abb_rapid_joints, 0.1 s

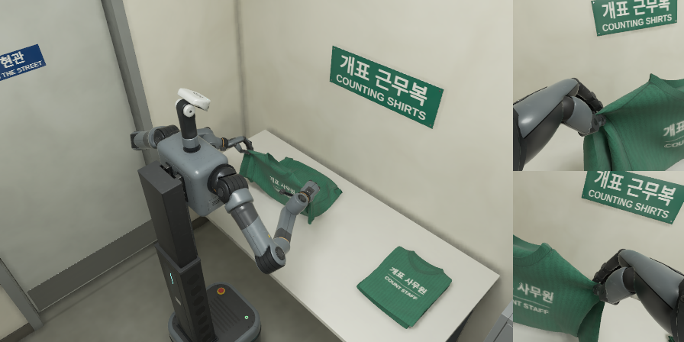R joints -15 58 -25 122 -15 -18 85, 507 -209 270, 41 41 -82, 89 0 45, 0, tips 16 45 121, 24 56 125, 6 56 125, -13 50 121. L joints -14 62 -10 116 -136 11 -138, 506 210 273, 43 -49 -76, -89 -8 -45, 0, tips 18 -40 122, 24 -56 125, 6 -55 125, -13 -49 121. Torso joints 841. Base. Camera -599 -1172 1668, 48 58 -65, 75 -66 -4
T_ROB_R: MoveAbsJ [-14.7,58.5,-25.5,122.2,-14.7,-18.4,84.5], vmax, fine, tool0;
T_ROB_R: g_MoveTo 0.0;
T_ROB_R: Set_thumb [16.4,44.8,121.1];
T_ROB_R: Set_index [24.3,56.3,125.0];
T_ROB_R: Set_middle [5.6,56.3,124.6];
T_ROB_R: Set_ring [-12.8,49.9,121.2];
T_ROB_L: MoveAbsJ [-14.3,62.3,-10.0,116.2,-136.4,11.3,-138.1], vmax, fine, tool0;
T_ROB_L: g_MoveTo 0.0;
T_ROB_L: Set_thumb [18.1,-40.0,121.8];
T_ROB_L: Set_index [24.3,-56.3,125.2];
T_ROB_L: Set_middle [5.6,-54.8,124.7];
T_ROB_L: Set_ring [-12.7,-49.1,121.1];
Set_torso [841.3];
Set_base [0.0,0.0,0.0];

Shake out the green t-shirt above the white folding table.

T_ROB_R: MoveAbsJ [-19.6,56.8,-25.4,122.2,-17.9,-16.6,84.0], vmax, fine, tool0;
T_ROB_R: g_MoveTo 0.3;
T_ROB_R: Set_thumb [20.6,65.9,110.8];
T_ROB_R: Set_index [23.4,38.6,117.4];
T_ROB_R: Set_middle [5.6,47.7,120.3];
T_ROB_R: Set_ring [-13.0,50.7,121.2];
T_ROB_L: MoveAbsJ [-18.1,63.4,-10.9,117.1,-137.5,9.8,-139.0], vmax, fine, tool0;
T_ROB_L: Set_thumb [20.9,-64.0,110.6];
T_ROB_L: Set_index [22.3,-37.6,117.0];
T_ROB_L: Set_middle [5.6,-45.2,119.9];
T_ROB_L: Set_ring [-12.9,-49.1,121.1];
Set_base [0.1,0.0,0.0];
